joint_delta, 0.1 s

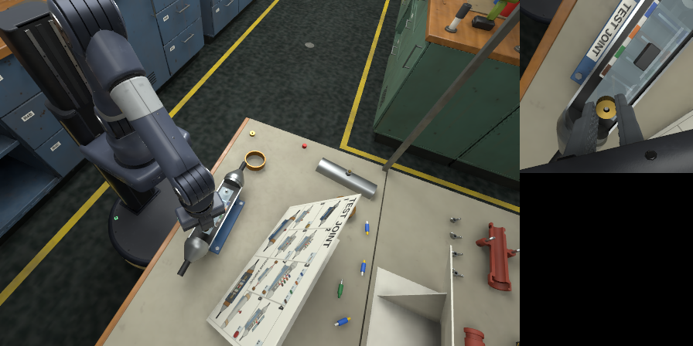R joints 17 29 95 0 56 13, 456 -121 106, 0 0 -100, 50 87 0, 22. Torso joints 455. Base. Camera 680 -304 785, -23 51 -83, 86 51 8

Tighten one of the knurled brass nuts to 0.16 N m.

R500501499500500766492 B500500500
